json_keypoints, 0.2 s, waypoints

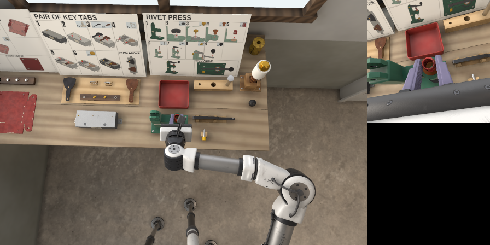R 284 628 176, 33 63 -70, 88 -47 -1, 26. Camera 230 450 1066, 8 16 -98, 89 -45 -1
{"arm": {"points": [244.2, 551.7, 259.3, 264.0, 638.7, 175.9, 304.4, 616.9, 175.4]}}

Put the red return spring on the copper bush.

{"arm": {"points": [244.3, 551.7, 259.4, 259.0, 641.4, 176.0, 309.7, 614.2, 175.4]}}
